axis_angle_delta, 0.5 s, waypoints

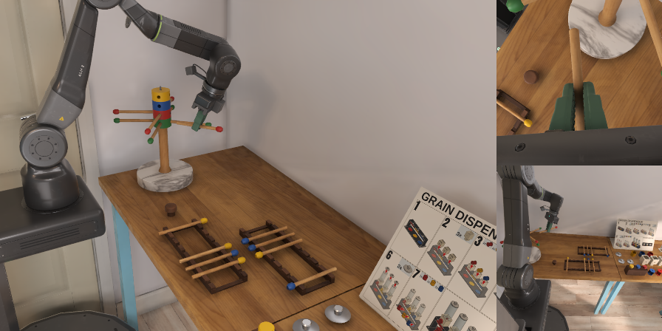R 489 -63 249, -26 31 -91, 78 63 0, 9. Camera -113 -1326 800, 48 76 -44, 85 -52 2

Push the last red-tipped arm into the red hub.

position: -0.4 4.2 1.6; rotation: 0.04 -0.01 1.00 12.2; gripper: 0.0
